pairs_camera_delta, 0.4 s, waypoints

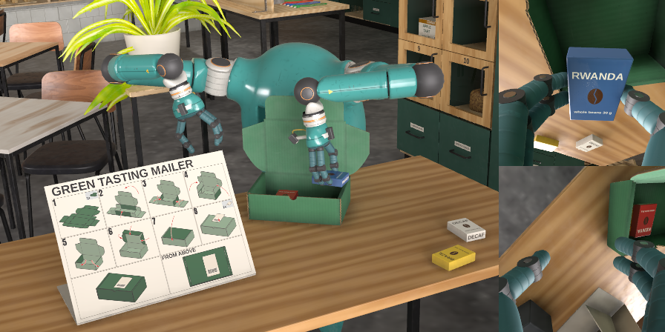R -127 -62 2087, 38 90 23, 89 -28 -37, 69, tips 0 -44 146, 12 43 147, -12 42 147. L 208 29 1970, 24 94 24, 48 -33 81, 49, tips 0 47 145, 12 -19 146, -12 -19 147. Base. Camera 1608, -5 -94 -34

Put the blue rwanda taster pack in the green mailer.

R: position x=+0 y=+0 z=+0 grip=+1 thumb thumb_x=+0 thumb_y=+0 thumb_z=+0 index index_x=+0 index_y=+0 index_z=+0 middle middle_x=+0 middle_y=+0 middle_z=+0 | L: position x=-13 y=+46 z=+53 rotation rx=-0.3 ry=-12.4 rz=-4.7 grip=-15 thumb thumb_x=+0 thumb_y=-17 thumb_z=-1 index index_x=+0 index_y=+12 index_z=-4 middle middle_x=+0 middle_y=+13 middle_z=-4 | base forward=+0 left=+0 turn_left=+0.0
